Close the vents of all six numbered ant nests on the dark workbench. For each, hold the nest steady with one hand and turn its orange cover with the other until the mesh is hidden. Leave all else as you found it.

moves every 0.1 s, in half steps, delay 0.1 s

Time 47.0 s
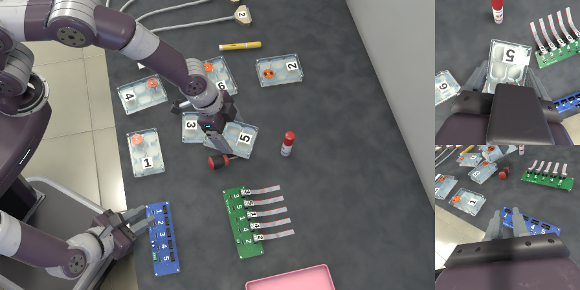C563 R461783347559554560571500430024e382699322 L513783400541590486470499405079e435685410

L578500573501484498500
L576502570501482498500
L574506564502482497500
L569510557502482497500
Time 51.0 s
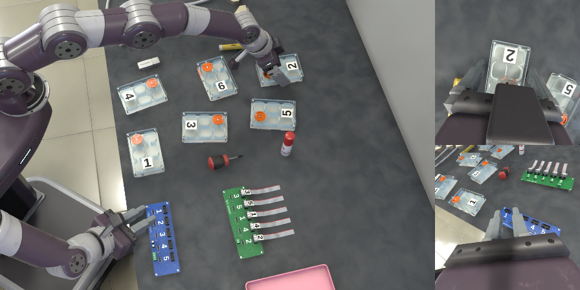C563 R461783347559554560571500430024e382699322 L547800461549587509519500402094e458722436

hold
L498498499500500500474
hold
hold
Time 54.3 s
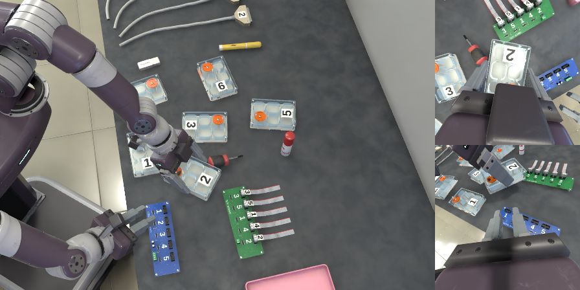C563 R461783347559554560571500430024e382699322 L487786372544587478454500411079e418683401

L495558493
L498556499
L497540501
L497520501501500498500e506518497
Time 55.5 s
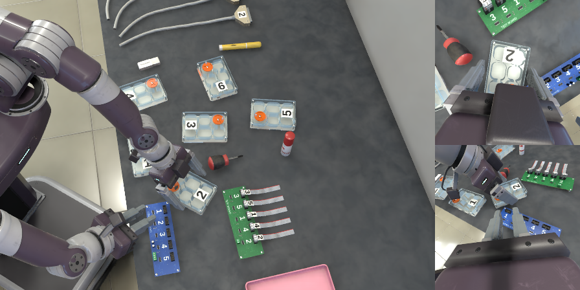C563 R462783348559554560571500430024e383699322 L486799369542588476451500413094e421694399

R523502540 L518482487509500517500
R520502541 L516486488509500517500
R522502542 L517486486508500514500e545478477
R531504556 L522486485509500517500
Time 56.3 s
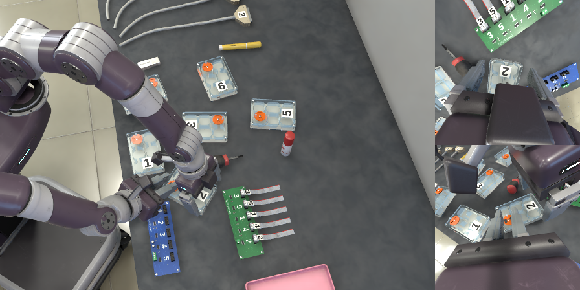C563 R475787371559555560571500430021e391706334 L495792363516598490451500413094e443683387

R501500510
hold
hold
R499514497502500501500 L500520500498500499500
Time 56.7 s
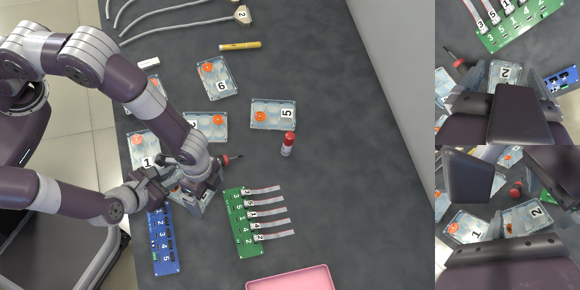C563 R477788375559555560571500430021e393708336 L496792363515599492451501413094e444684387

R501530498 L503542499497502501500
R501528498 L501540498
R498514499 L498522499
R496504500 L496508500
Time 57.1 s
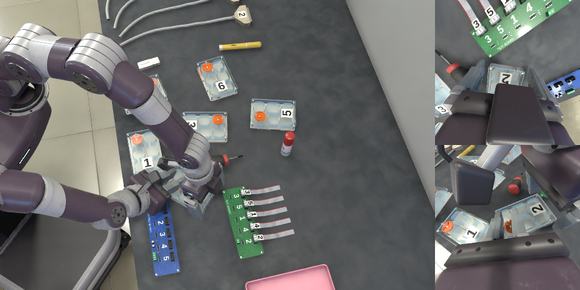C563 R477793375559555560571501430021e394712336 L496799363514599491450499414094e446688386

hold
hold
R498498499500500500485 L498498499501500498478
hold
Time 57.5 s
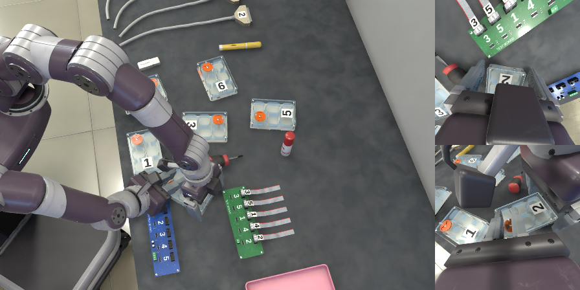C563 R477794375559554560571501430021e394712336 L496800363515598491450499413094e447689386

hold
hold
R496498500
R490498501 L498498499500500500491
R483498502
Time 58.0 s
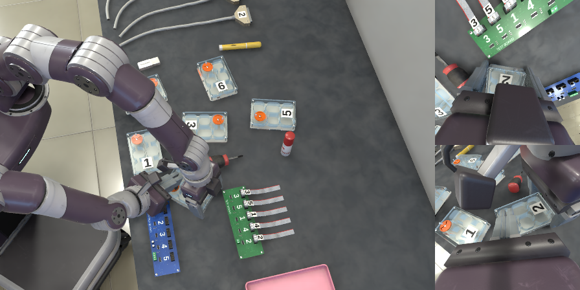C563 R477794375559554560571501430004e394712336 L496800363515598491450500413079e447689386

R479498500
R481498494
R482498488
R487498486
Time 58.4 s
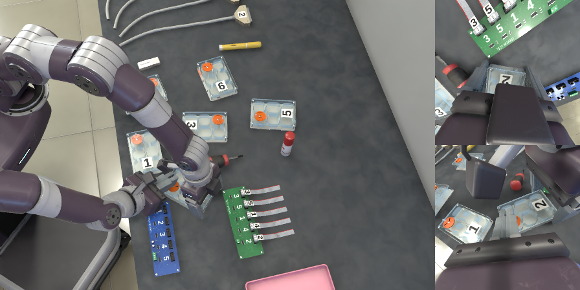C563 R474794374559554560571500430004e392711336 L496800363515598491450500413079e447689386

R491498491
R496498495500500500520
R497498498 L499498502
L497498501500500500515
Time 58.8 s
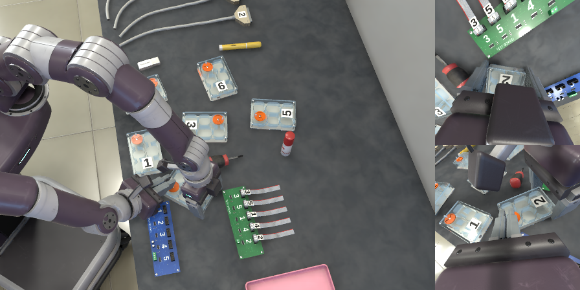C563 R472794372559554560571501430022e392711335 L496800362515598491450500413079e447689386

R499498502 L497498501
hold
hold
hold
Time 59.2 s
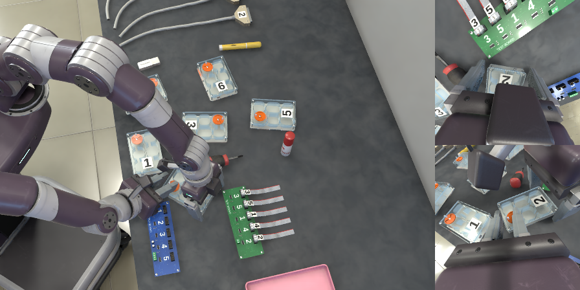C563 R473794373559554560571501430024e392711335 L496800363515598491450500413094e447689386

hold
R497482496
R493464492498502499500
R483456472 L496496500499500497500
R474456449e473466474 L492496502497500494500
R467468431 L480496507492500486500
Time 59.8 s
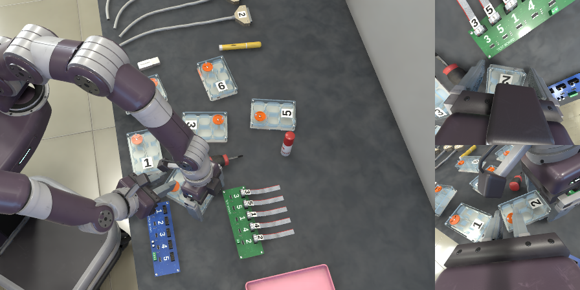C563 R471788370560555559570500429024e389705333 L496800363516598491450500413094e447689386

R465480428500498500500 L470496513487500479500
R470490440 L471494516487500479500
R475496454 L476494519490500481500
R479500463 L478496520491500483500
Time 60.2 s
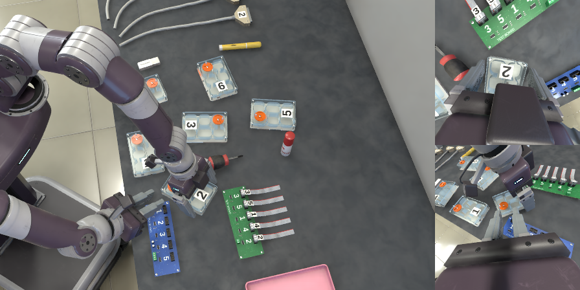C563 R465783356560554559571500429024e384700326 L491800365528594483450499413094e442685389

R482500467 L471500518491500483500
R484498471 L470502517491500483500
R489498478 L474504513492500486500
L484504507
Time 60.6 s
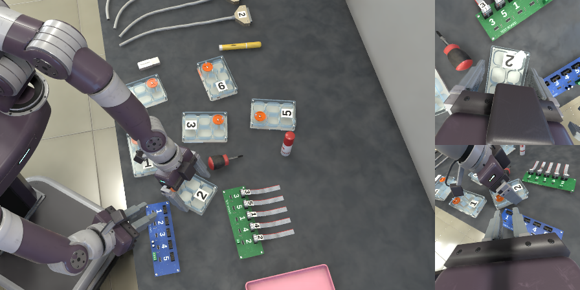C563 R462783348559554559571500430024e382699322 L487799368541588477450500413094e424693398

L492502502
hold
L496500500500500500474
hold
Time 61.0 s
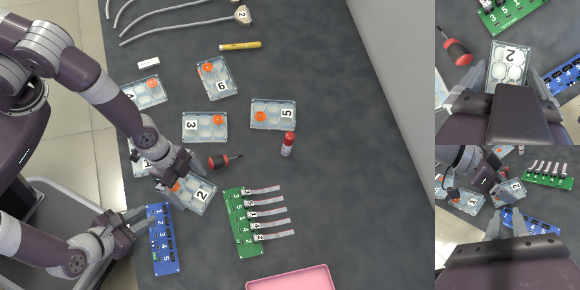C563 R461783347559554559571500430024e382699322 L485800369543587475450500413094e419696400

hold
hold
L499492502
L497478501
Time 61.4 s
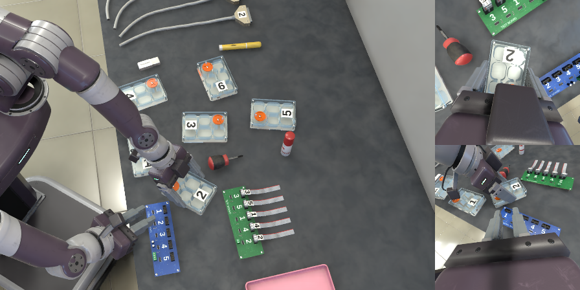C563 R461783347559554559571500430024e382699322 L485800369543587475450500413079e418696400

L498456499
L498432499
L505430512500496500500
L520452534502488501500
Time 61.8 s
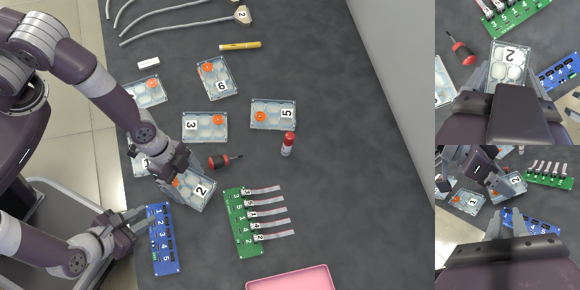C563 R461783347559554559571500430024e382699322 L485791369544586475450500413079e418688400

L538474555502482501500
L551484572500480500500
L556486584500478500500
Re500502500 L557488587501480498500e542492528
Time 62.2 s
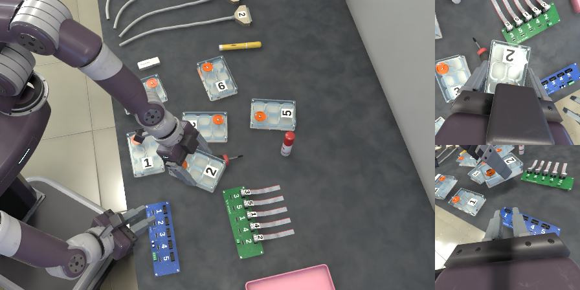C563 R461783347559554559571500430024e382699322 L492784380545587480460500408079e422681403

L557490587501482498500
L559492588501482498500
L559494588501484498500
L559494588501484498500
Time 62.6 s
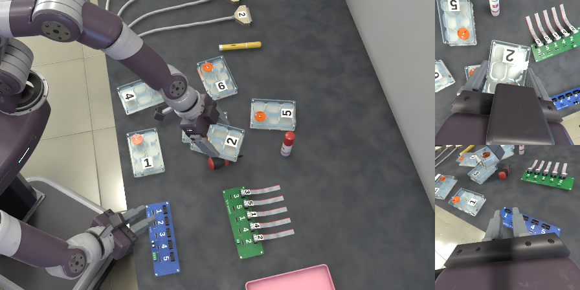C563 R461783347559554559571500430024e382699322 L505782398547587486473499404079e431680410

L557496587501484498500
L557496587501484498500
L557498587501484498500
L557498587501484498500
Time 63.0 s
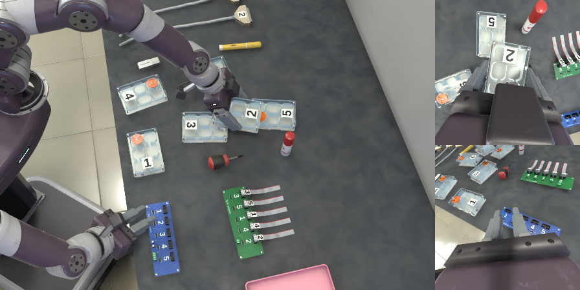C563 R461783347559555559571500429024e382699322 L517782417549587491484499401079e440683418

L557498587501484498500
L557500587503482499500
L557502587503482499500
L557504587501482498500
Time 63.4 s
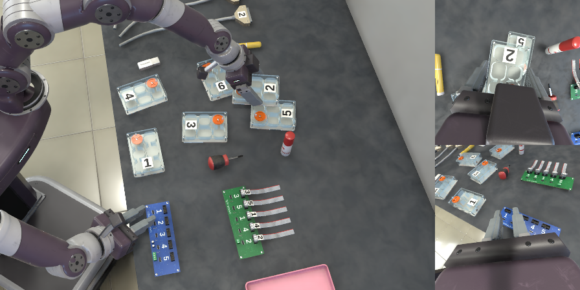C563 R461783347559555559571500429024e382699322 L530783436549587497495500400079e448689426

L554506583501480498500
L551508577501480498500
L544510566501480498500
L532510550502482497500
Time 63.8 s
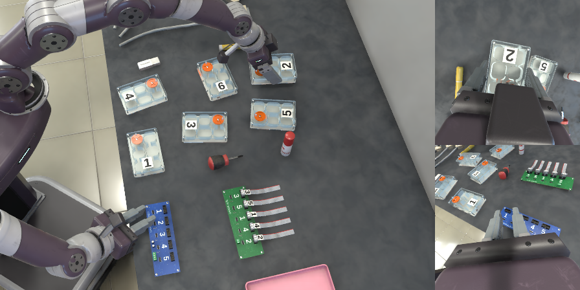C563 R461783347559555559571500429024e382699322 L542785454548587504509500400079e455701434

L518520533502488497500
L507546516501494498500
L501560503
L498552499
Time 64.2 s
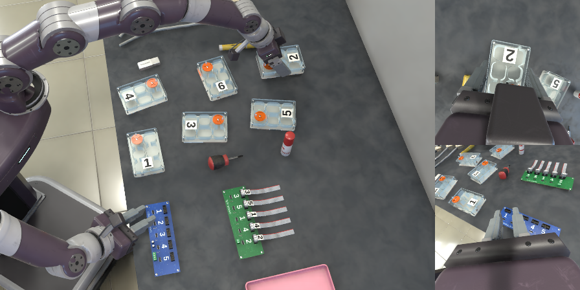C563 R461783347559554559571500430024e382699322 L547791461548587509518500402079e458711437

L497532498
L498512499
L497504498500500500515
hold
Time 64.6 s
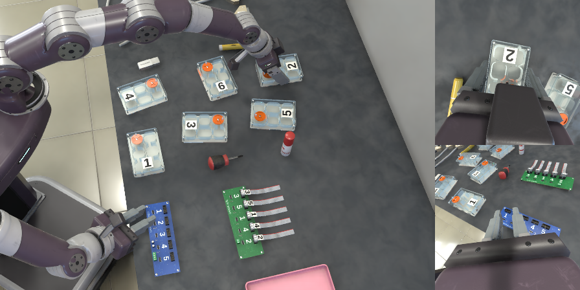C563 R461783347559555559571500430024e382699322 L547800461549587509518500402079e459718437

hold
hold
hold
hold
L497464501
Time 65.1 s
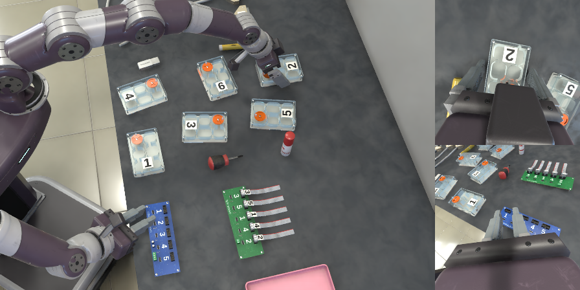C563 R461783347559555559571500430024e382699322 L547800461548587509518500402094e459718437

R497496498500500500519 L496432500
R491482495 L488420498
R487466490500500500540 L476426494
R481458485500500500540 L464424491
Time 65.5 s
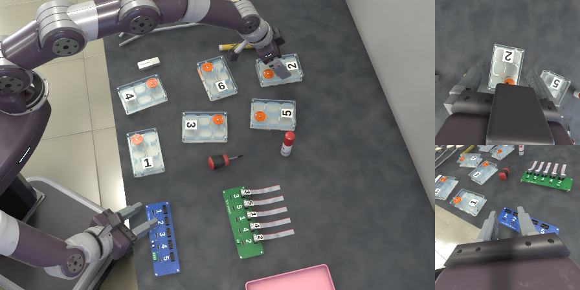C563 R461781346559555559571500429058e381698322 L545788461549587509518500402094e458709436

R478456483500500500521 L456422489
R479464484 L458434488500500500500
R484474487 L468452491
R491486495 L484474496
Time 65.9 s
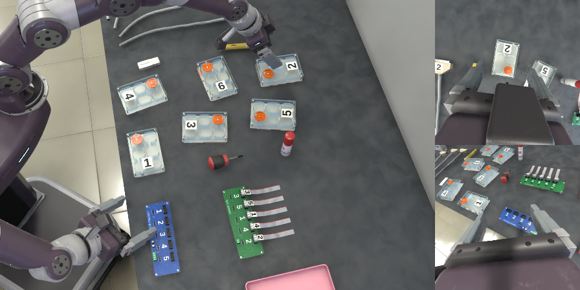C563 R457773343559555559571500429094e376692321 L537773459549586510518500402094e451692434

L494492499
hold
hold
R497498498
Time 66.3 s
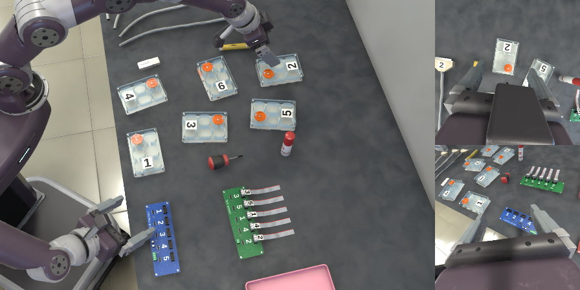C563 R456772343559555559571500429094e375690321 L537772458549587509518500402094e449689434

hold
hold
hold
hold
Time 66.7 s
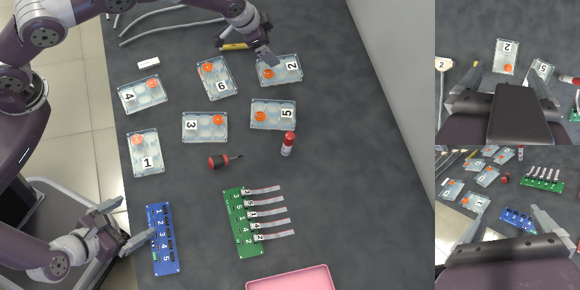C563 R456772343559555559571500429094e375690321 L536772458549587509518500402094e449689434

hold
hold
hold
hold
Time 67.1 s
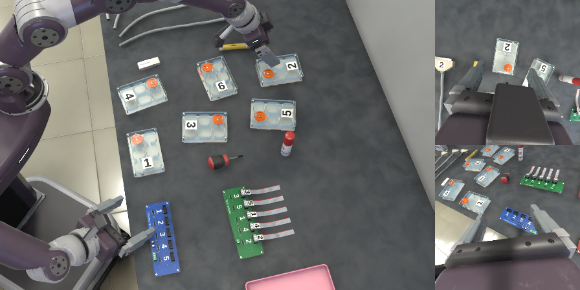C563 R456772343559555559571500429094e375690321 L536772458549587509518500402094e449689434

done
